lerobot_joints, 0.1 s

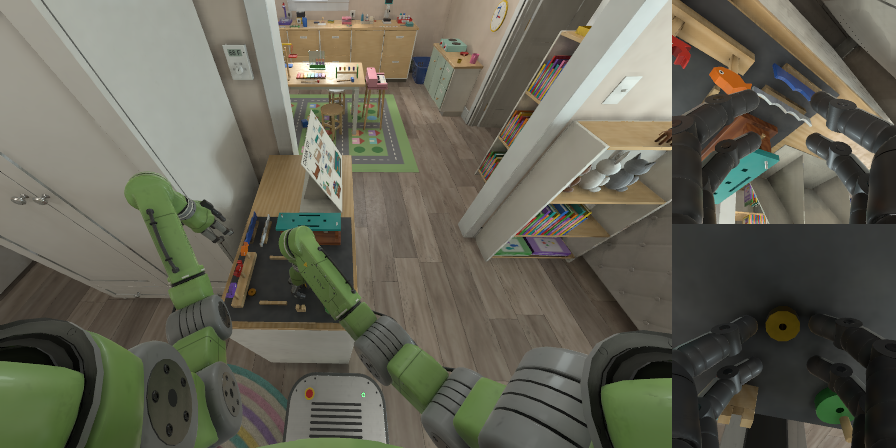R joints -41 4 41 59 128 138 -120, 419 93 29, -7 -3 -100, 33 -95 0, 37, tips 18 -27 146, 18 26 147, -18 26 147, -18 -26 147. L joints 30 4 50 73 78 -149 -100, 550 373 187, 32 -13 -94, 74 66 16, 37, tips 18 27 147, 18 -26 146, -18 -26 146, -18 26 147. Torso joints 738. Base. Camera 120 -8 759, 62 2 -78, 2 -100 -1
{"right_j1.pos": -41.2, "right_j2.pos": 4.0, "right_j3.pos": 40.7, "right_j4.pos": 59.4, "right_j5.pos": 128.5, "right_j6.pos": 137.9, "right_j7.pos": -120.0, "right_grip.pos": 29, "right_thumb_x.pos": 18.4, "right_thumb_y.pos": -26.5, "right_thumb_z.pos": 146.3, "right_index_x.pos": 18.4, "right_index_y.pos": 26.3, "right_index_z.pos": 146.7, "right_middle_x.pos": -18.4, "right_middle_y.pos": 26.1, "right_middle_z.pos": 146.7, "right_ring_x.pos": -18.4, "right_ring_y.pos": -26.1, "right_ring_z.pos": 146.7, "left_j1.pos": 29.5, "left_j2.pos": 4.3, "left_j3.pos": 50.0, "left_j4.pos": 72.9, "left_j5.pos": 78.1, "left_j6.pos": -148.7, "left_j7.pos": -99.6, "left_grip.pos": 29, "left_thumb_x.pos": 18.4, "left_thumb_y.pos": 26.6, "left_thumb_z.pos": 146.6, "left_index_x.pos": 18.4, "left_index_y.pos": -26.3, "left_index_z.pos": 146.4, "left_middle_x.pos": -18.4, "left_middle_y.pos": -26.1, "left_middle_z.pos": 146.4, "left_ring_x.pos": -18.4, "left_ring_y.pos": 26.4, "left_ring_z.pos": 146.6, "t1.pos": 738.5, "forward.pos": 0.0, "left.pos": 0.0, "turn_left.pos": 0.0}

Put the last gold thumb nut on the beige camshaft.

{"right_j1.pos": -41.2, "right_j2.pos": 4.0, "right_j3.pos": 40.7, "right_j4.pos": 59.4, "right_j5.pos": 128.5, "right_j6.pos": 137.9, "right_j7.pos": -120.1, "right_grip.pos": 22, "right_thumb_x.pos": 18.4, "right_thumb_y.pos": -22.9, "right_thumb_z.pos": 147.1, "right_index_x.pos": 18.4, "right_index_y.pos": 21.7, "right_index_z.pos": 146.7, "right_middle_x.pos": -18.4, "right_middle_y.pos": 21.4, "right_middle_z.pos": 146.7, "right_ring_x.pos": -18.4, "right_ring_y.pos": -21.4, "right_ring_z.pos": 146.7, "left_j1.pos": 29.5, "left_j2.pos": 4.3, "left_j3.pos": 50.0, "left_j4.pos": 72.9, "left_j5.pos": 78.1, "left_j6.pos": -148.7, "left_j7.pos": -99.6, "left_grip.pos": 30, "left_thumb_x.pos": 18.4, "left_thumb_y.pos": 26.4, "left_thumb_z.pos": 146.6, "left_index_x.pos": 18.4, "left_index_y.pos": -26.1, "left_index_z.pos": 146.3, "left_middle_x.pos": -18.4, "left_middle_y.pos": -26.0, "left_middle_z.pos": 146.3, "left_ring_x.pos": -18.4, "left_ring_y.pos": 26.8, "left_ring_z.pos": 146.4, "t1.pos": 738.5, "forward.pos": -0.2, "left.pos": 0.1, "turn_left.pos": 0.0}
